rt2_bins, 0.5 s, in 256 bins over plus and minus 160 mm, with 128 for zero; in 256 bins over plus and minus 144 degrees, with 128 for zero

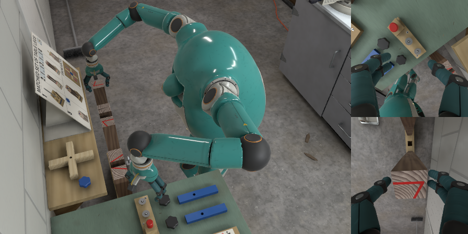R 465 -425 769, -2 0 -100, 100 7 -2, 75, tips 0 -47 145, 12 45 146, -12 45 147. L 347 412 1005, 0 0 -100, 76 -65 0, 75, tips 0 47 145, 12 -45 147, -12 -45 147. Base. Camera 389 1019 1966, -16 -67 -72, -97 24 -1

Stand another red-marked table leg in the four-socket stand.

0 128 126 128 128 128 128 152 128 138 128 128 117 128 128 118 128 128 128 128 128 128 128 103 128 128 128 128 128 128 128 128 128 128 128 128
